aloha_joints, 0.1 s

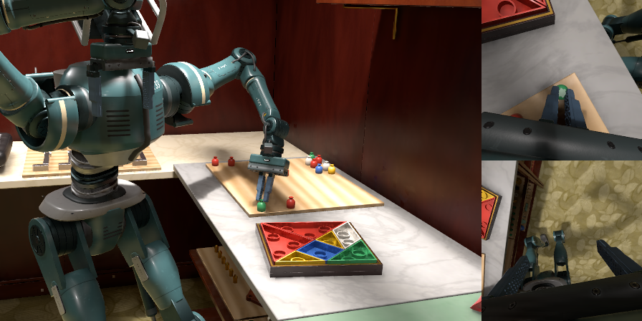R joints 153 46 -118 105 -46 100 -128, 355 -217 399, 0 0 -100, 0 -100 0, 110. L joints 44 109 -77 131 -74 42 -64, 256 346 51, 13 -41 -90, -96 -29 -1, 11. Torso joints 367. Base. Camera 1242 -884 600, -63 73 -27, 75 66 3
[0.765, 1.899, -1.343, 2.291, -1.296, 0.739, -1.110, 0.10, 2.667, 0.798, -2.067, 1.824, -0.798, 1.747, -2.237, 1.00, 0.367, 0.000, 0.000, 0.000]

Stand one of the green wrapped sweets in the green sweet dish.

[0.775, 1.917, -1.326, 2.302, -1.277, 0.759, -1.111, 0.00, 2.668, 0.798, -2.067, 1.825, -0.798, 1.747, -2.237, 1.00, 0.367, 0.000, 0.000, 0.000]
